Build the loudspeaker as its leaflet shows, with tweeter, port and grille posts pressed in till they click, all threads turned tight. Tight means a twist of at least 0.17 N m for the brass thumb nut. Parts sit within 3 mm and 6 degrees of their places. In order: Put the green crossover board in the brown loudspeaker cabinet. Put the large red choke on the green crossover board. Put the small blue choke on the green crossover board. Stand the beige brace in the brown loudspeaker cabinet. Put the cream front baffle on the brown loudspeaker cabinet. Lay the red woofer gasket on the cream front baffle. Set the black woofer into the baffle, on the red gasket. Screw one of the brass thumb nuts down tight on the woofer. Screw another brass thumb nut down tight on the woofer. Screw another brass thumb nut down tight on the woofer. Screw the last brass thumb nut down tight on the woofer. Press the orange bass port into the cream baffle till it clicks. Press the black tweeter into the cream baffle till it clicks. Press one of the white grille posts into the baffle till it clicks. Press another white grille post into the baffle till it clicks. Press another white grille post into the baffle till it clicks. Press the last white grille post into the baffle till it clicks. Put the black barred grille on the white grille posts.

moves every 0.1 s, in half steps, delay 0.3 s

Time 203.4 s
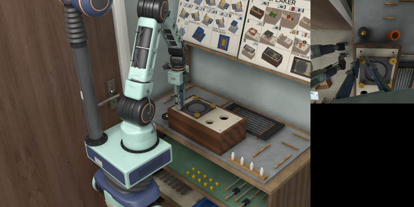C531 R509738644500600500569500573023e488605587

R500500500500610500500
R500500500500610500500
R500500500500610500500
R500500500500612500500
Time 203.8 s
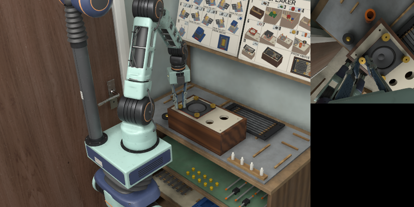C531 R510738644501600500599499489023e484605588

R500500500500612500500
R498500499500610500500
R498500499500610500500
R500500500500610500500
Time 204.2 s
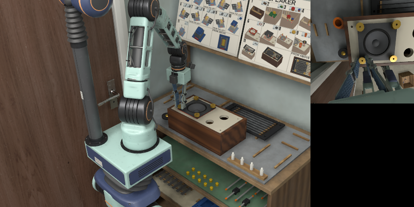C531 R510738644501600500566499425023e480605590

R500500500500610500500
R500500500500612500500
R500500500500612500500
R500500500500612500500e471504511
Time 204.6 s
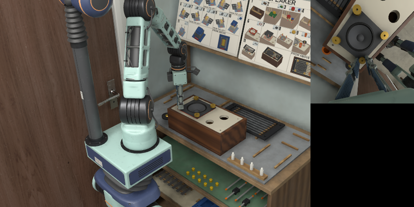C531 R510738644501600499490499400023e477605592

R500500500500610500500
R500500500500602500500
R500500500500584500500
R500500500500560500500
